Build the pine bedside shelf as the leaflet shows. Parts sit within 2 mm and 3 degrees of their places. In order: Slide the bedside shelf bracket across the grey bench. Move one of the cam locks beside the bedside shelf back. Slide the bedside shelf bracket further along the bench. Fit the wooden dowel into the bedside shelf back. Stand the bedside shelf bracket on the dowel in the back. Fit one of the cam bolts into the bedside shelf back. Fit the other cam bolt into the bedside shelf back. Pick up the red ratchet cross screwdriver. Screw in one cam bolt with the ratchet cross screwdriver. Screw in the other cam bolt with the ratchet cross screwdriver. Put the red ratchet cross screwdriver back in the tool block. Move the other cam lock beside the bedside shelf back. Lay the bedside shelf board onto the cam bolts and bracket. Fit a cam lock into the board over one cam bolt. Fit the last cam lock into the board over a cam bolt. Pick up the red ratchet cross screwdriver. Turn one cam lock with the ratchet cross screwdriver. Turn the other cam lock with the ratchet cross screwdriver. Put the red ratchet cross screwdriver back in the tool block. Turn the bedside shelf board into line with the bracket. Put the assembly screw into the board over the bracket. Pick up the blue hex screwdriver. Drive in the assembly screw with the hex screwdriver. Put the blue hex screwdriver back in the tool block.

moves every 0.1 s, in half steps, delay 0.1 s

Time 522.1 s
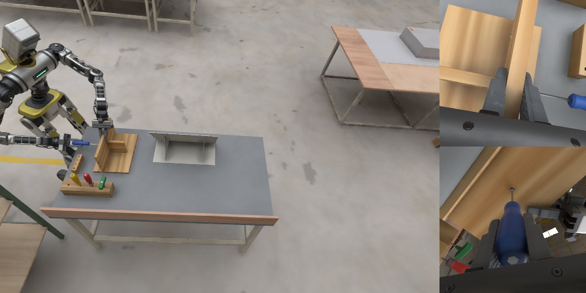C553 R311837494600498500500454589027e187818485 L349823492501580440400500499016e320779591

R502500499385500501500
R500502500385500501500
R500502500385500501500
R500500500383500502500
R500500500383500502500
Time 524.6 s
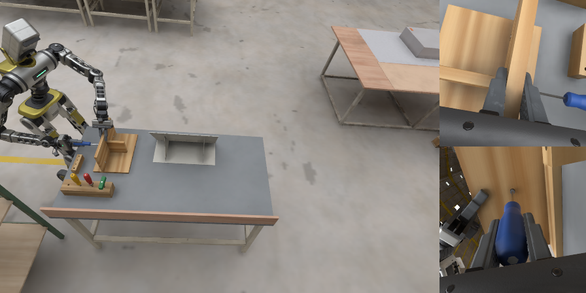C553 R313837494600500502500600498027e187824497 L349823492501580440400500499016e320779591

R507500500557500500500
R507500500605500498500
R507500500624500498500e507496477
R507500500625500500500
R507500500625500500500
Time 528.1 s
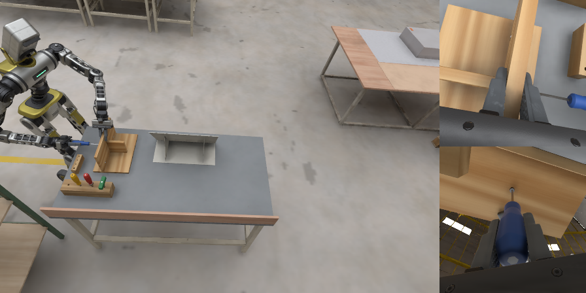C553 R311837495600499502500558582027e186821492 L349823492501580440400500499016e320779591

R500500500385500501500
R502500499385500501500
R500502500385500501500
R499502498383500502500
R502502499392500501500
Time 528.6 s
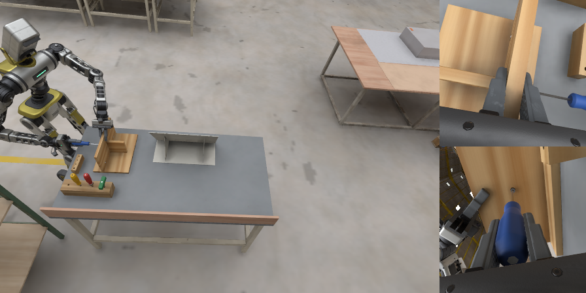C553 R311837495600500502500599487027e185822496 L349823492501580440400500499016e320779591

R506500499433500502500
R511500498477500500500
R509500499
hold
hold
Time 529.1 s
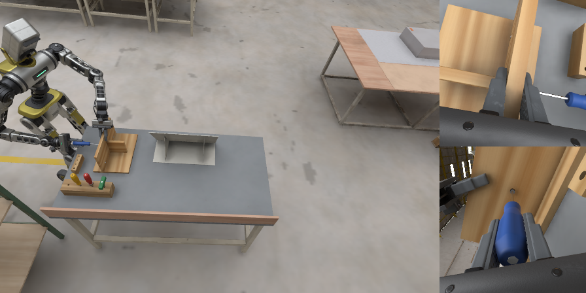C553 R312837494600501501500586448027e186824498 L349823492501580440400500499016e320779591

R500502500500500500500
R502502499
R509502499
R514502500504500500500
R513502502531500500500
R507502500559500501500
R507502500573500500500
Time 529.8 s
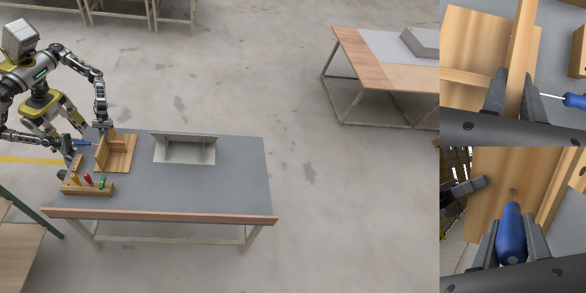C553 R313837495600501501500590457027e188824498 L349823492501580440400500498016e320779591

R507502500573500500500
R507502500552498501500
hold
hold
R507500500508500502500
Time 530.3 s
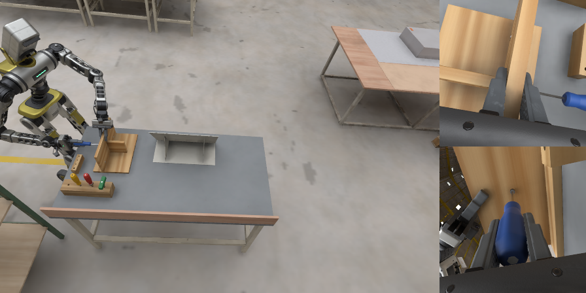C553 R313837494600499502501600498027e188824496 L349823492501580440400500498016e320779591

hold
hold
R507502500557500500500
R507502500603500499500
R507500500622500499500
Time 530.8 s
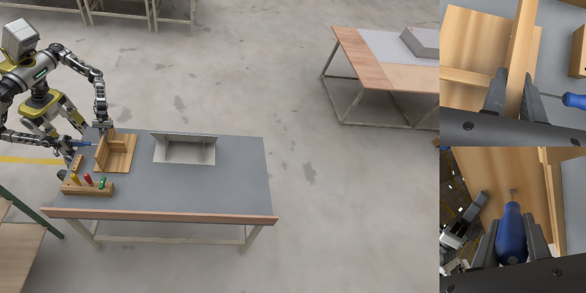C553 R313837495600499502500599512027e188824496 L349823492501580440400500498016e320779591

R507500500625498500500e507494474
R507500500627498499500
R507500500627500499500
R508500502625500500500
R507500500625498500500e508494471
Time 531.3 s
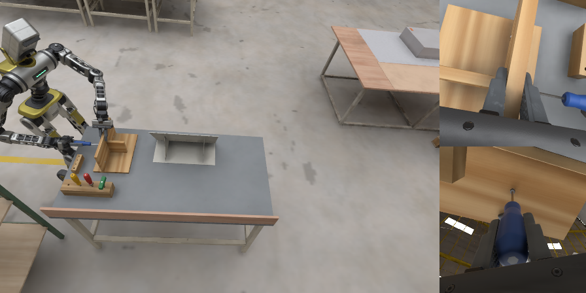C553 R314837495600498501500537593027e188822492 L349823492501580440400500498016e320779591

R507500500627498499500
R507500500627500499500
R507500500627500499500e512488467
R507500500627498499500
R507500500627498499500
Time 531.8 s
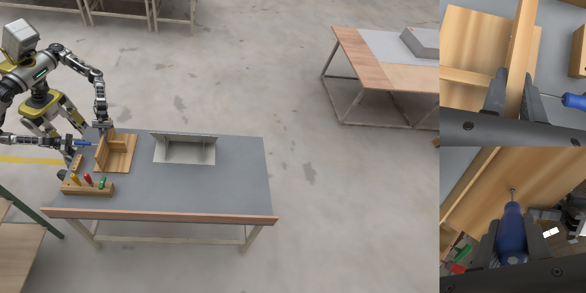C553 R314837495600498499500435576027e189820486 L349823492501580440400500498016e320779591

R507500500627500499500
R507500500627500499500
R507502500627500499500
R507502500627500499500
R504502500615500499500
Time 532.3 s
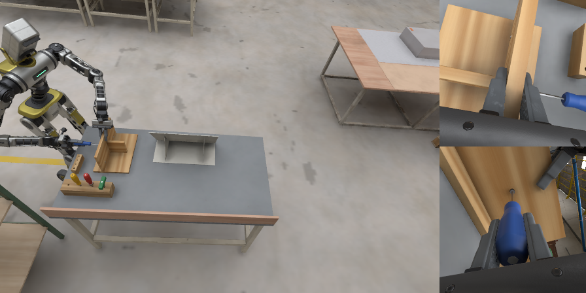C553 R314837494600500498500402478027e192817478 L349823492501580440400500498016e320779591

R497500499
R488500500506500501500
R486500500449500501500
R490500499406498500500
R500500500387498500500
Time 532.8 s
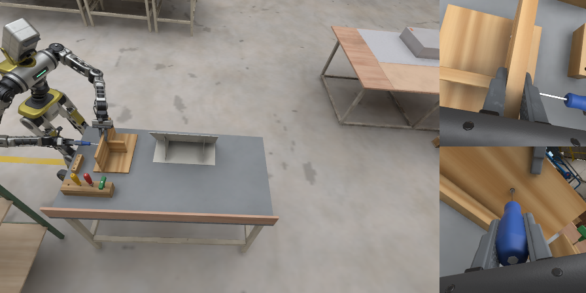C553 R312837494600501498500414450027e191815476 L349823492501580440400500498016e320779591

R500502500383500502500
R500502500383500502500
R500500500385500501500e493512523
R502500499385500501500
R500500500383500502500
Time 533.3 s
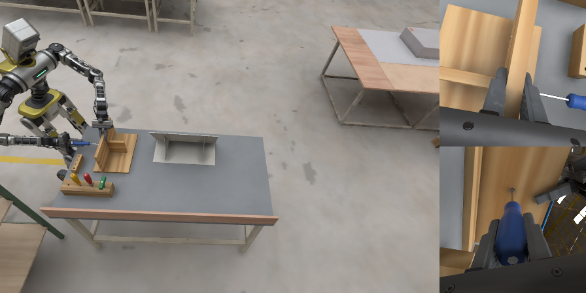C553 R312837495600499499500415552027e189818482 L349823492501580440400500498016e320779591

R500500500382500500500
R500502500384500499500
R502502499385500501500
R502500499383500502500
R500500500383500502500
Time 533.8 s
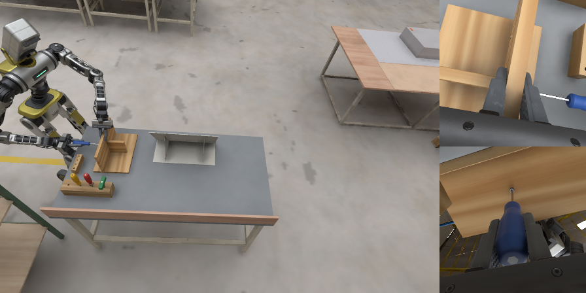C553 R312837495600498501499507600027e187821489 L349823492501580440400500498016e320779591

R500502500385500501500
R500500500385500501500
R500502500385500501500
R501500497385500501500
R501502497385500501500
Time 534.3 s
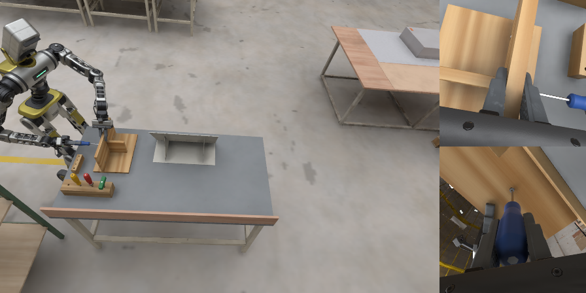C553 R311837495600499502500592540027e186822495 L349823492501580440400500498016e320779591

R502500499385500501500
R503502501392500501500
R504500500432500500500
R509500499477500500500
R509500499
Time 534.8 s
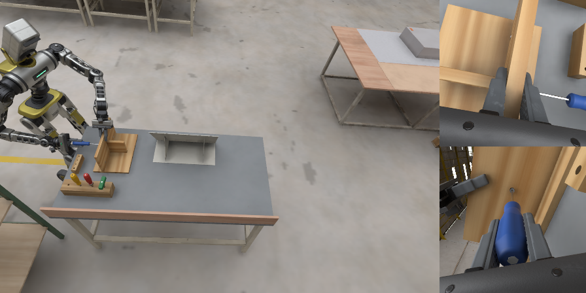C553 R312837495600501501500586450027e186824499 L349823492501580440400500498016e320779591

R504502500500498500500
hold
hold
hold
hold
R500500500
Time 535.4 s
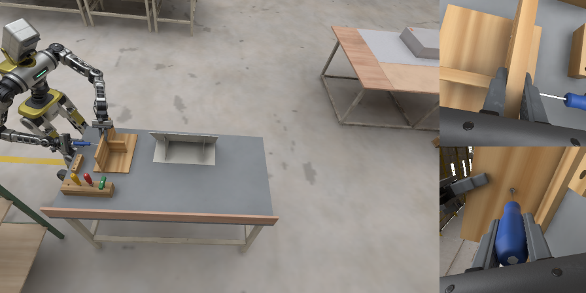C553 R313837495600501502500586448027e187824498 L349823492501580440400500498016e320779591

hold
R500500500
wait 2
R509500499
R515500498504500500500
R512502497531500500500
R512502497559500501500
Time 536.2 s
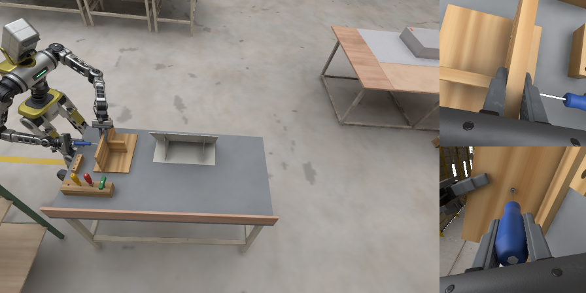C553 R313837495600500503501588452027e187824497 L349823492501580440400500498016e320779591

R513500499574500501500
R512500500571500501500
R509500499548500501500
hold
hold
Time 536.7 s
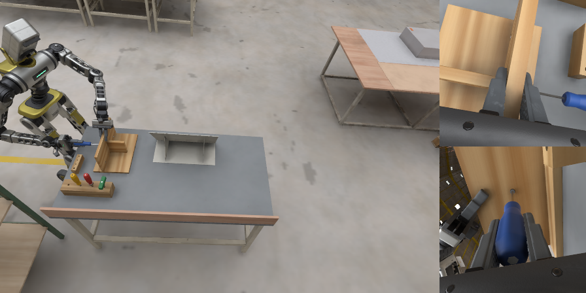C553 R314837494600500502500600497027e188824496 L349823492501580440400500498016e320779591

hold
R509500499557500500500
R510500501606500500500
R510500501624500498500
R509500499627500499500e508498483
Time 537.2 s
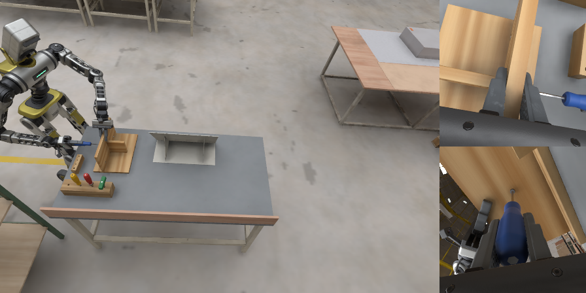C553 R314837494600499502500591541027e188823495 L349823492501580440400500498016e320779591

R509500499627500499500e508496479
R509500499627500499500e509496480
R509500499627500499500e508496483
R509500499625500500500e509496480
R509500499625500500500
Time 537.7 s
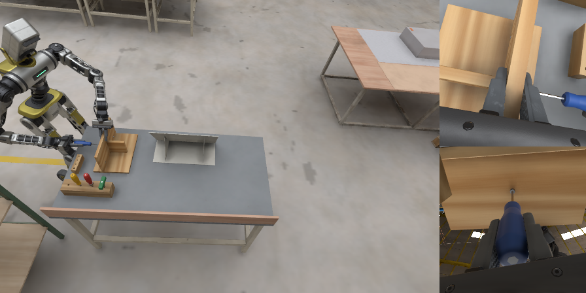C553 R314837495600498500500506600027e189822491 L349823492501580440400500498016e320779591

R509500499627500499500
R508500497627500499500
R508500497627500499500
R508500497627500499500
R509500499627500499500
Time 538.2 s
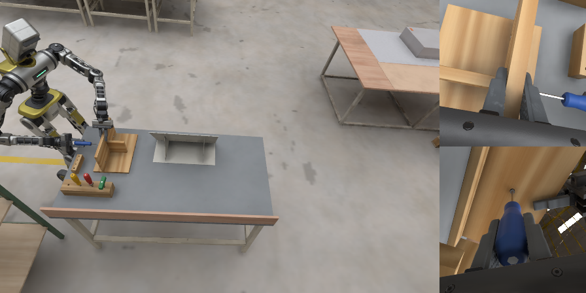C553 R314837495600499498500414552027e190820484 L349823492501580440400500498016e320779591

R509500499627500499500
R509502499627500499500
R509502499627500499500
R508500497615500499500
R497500499564500500500
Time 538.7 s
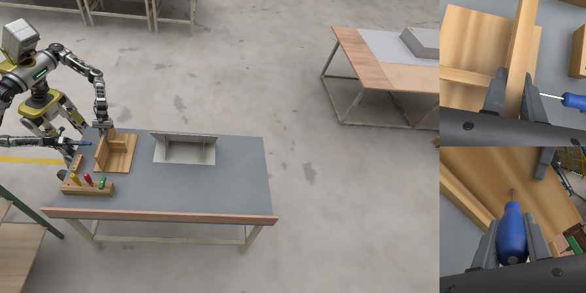C553 R314837494600501498500414449027e192817477 L349823492501580440400500498016e320779591

R487500498503500501500
R486502500449500501500
R490500499408500500500
R500500500388500501500
R502500499383500502500
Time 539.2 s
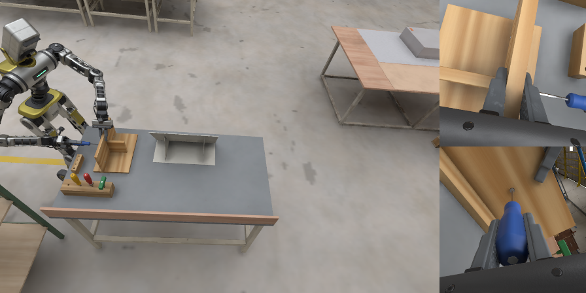C553 R312837494600500498500402479027e190816477 L349823492501580441400500498016e320779591

R501500497383500502500
R499502498383500502500
R500502500383500502500
R500500500383500502500
R500500500385500501500
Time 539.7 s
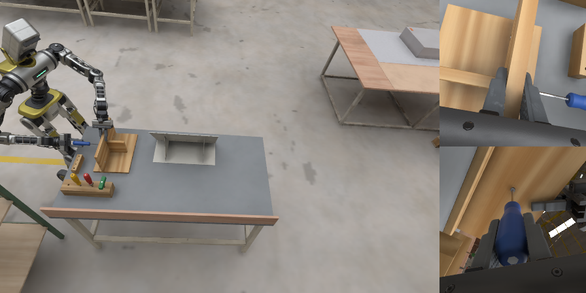C553 R312837494600499498500437577027e188819486 L349823492501580441400500498016e320779591

R500500500385498501500
R502500499383498502500
R502500499385500501500
R500502500385500501500
R500502500385500501500
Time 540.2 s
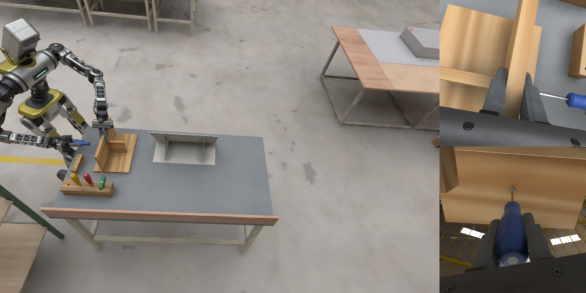C553 R312837494600498501500539592027e187821491 L349823492501580441400500498016e320779591

R500500500385500501500
R500500500385500501500
R500500500385500501500
R500500500385500501500
R502500499383500502500
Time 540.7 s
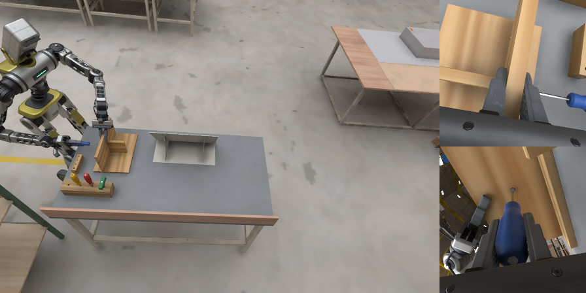C553 R312837495600500502500600509027e186823496 L349823492501580441400500498016e320779591

R502502499392498501500
R506502499433498502500
R509502499477500500500
R509500499
hold
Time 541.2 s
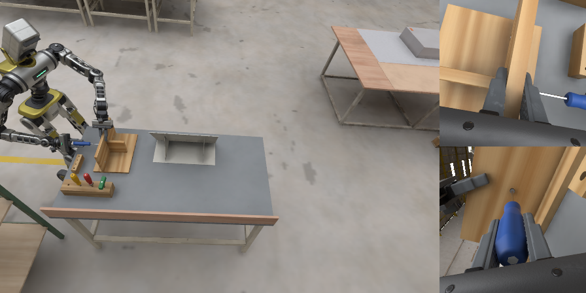C553 R313837494600501502500585448027e187824498 L349823492501580441400500498016e320779591

hold
R500500500500500500500
R501500502
R508500502
R514502500504500500500
R512502500531500500500
R507500500559500501500
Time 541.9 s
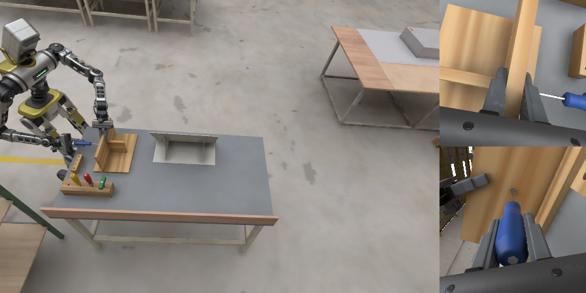C553 R314837495600501502500586449027e188824498 L349823492501580441400500498016e320779591

R506500501575498500500
R506502501579498498500
R506500501554500500500
R504500502526500500500
hold
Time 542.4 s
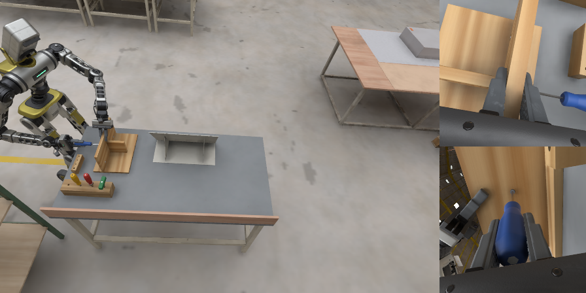C553 R315837495600500502500600496027e189824497 L349823492501580441400500498016e320779591

hold
R504500500558498499500
R504500500605498498500e506494475
R506500501624498498500
R506500501627500499500
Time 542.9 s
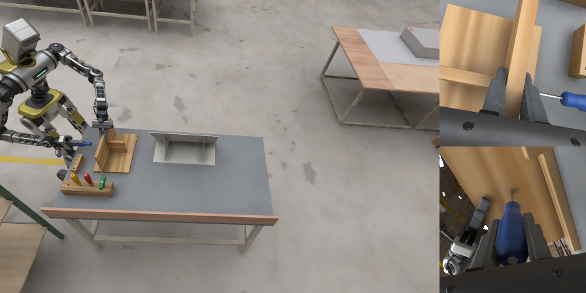C553 R315837495600499502500595531027e189824495 L349823492501580441400500498016e320779591

R506500501628500498500
R504500500627498499500
R504500500627498499500
R504500500627500499500
R506500501628500498500
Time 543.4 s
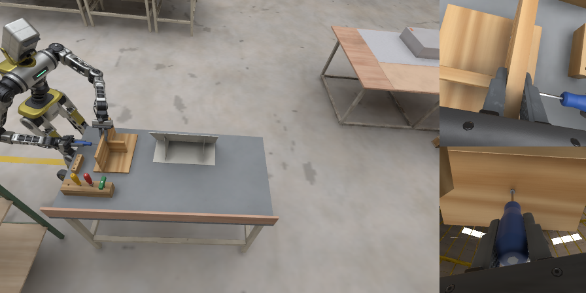C553 R315837495600498500500517599027e189823491 L349823492501580441400500498016e320779591

R504500500628500498500
R504500500627500499500e509490469
R504500500627500499500
R504500500628500498500
R504502500628500498500
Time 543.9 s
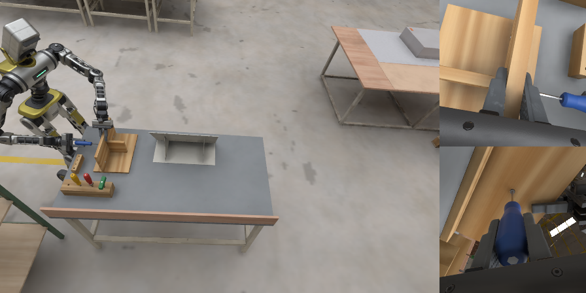C553 R315837495600499498501421561027e190821486 L349823492501580441400500498016e320779591

R504502500627500499500
R504500500627500499500
R504502500627500499500
R504502500617500498500
R496502500566500499500
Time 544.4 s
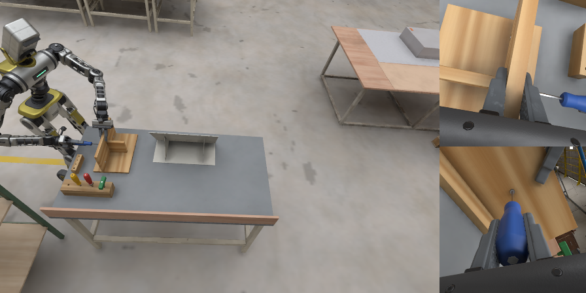C553 R315837495600501498500409459027e192818479 L349823492501580441400500498016e320779591

R487500501503498501500
R486500500446498500500
R490500499407500501500
R500500500388500501500e492510521
R500502500383500502500
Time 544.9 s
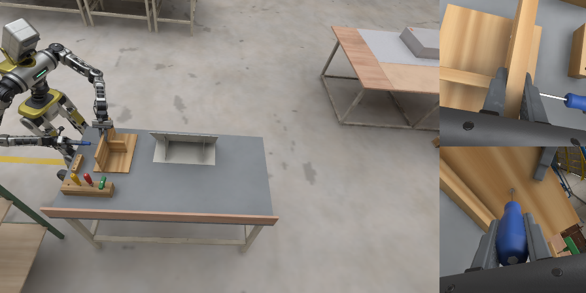C553 R313837495600501498500405470027e190817479 L349823492501580441400500498016e320779591

R502502499383500502500
R502502499385500501500
R500500500385500501500
R499500498385500501500
R500500500385500501500
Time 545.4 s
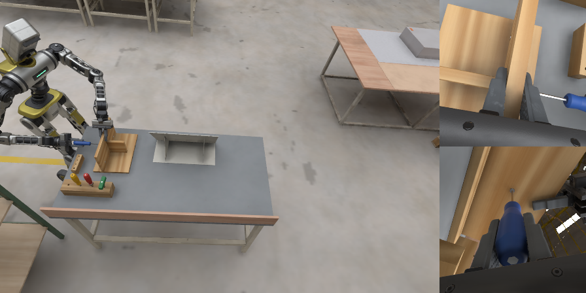C553 R313837495600498498500429571027e189820486 L349823492501580441400500498016e320779591

R502502499384500503500
R502502499384500503500
R500500500385500501500
R500500500385500501500
R500500500385500501500
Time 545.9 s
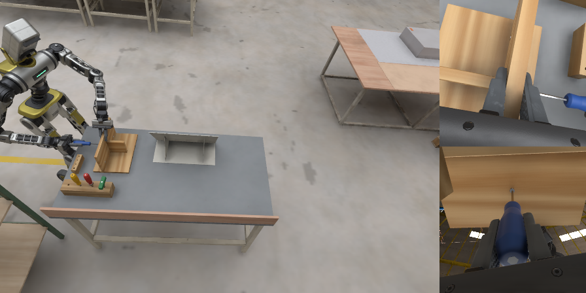C553 R313837495600498500500529596027e187822492 L349823492501580441400500498016e320779591

R502500499385498501500
R500502500385498501500
R499500498385500501500
R500500500385500501500
R502500499385500501500
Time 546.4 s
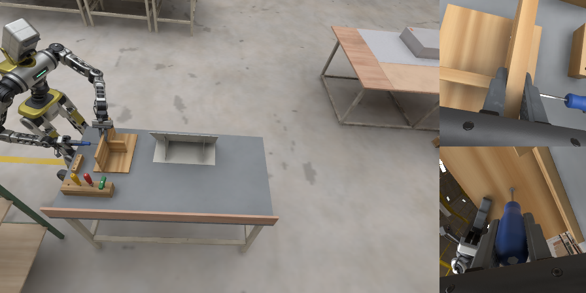C553 R312837495600499502500598519027e187823496 L349823492501580441400500498016e320779591

R502502499392500501500
R504502500433500502500
R510500501477500500500
R509500499
hold
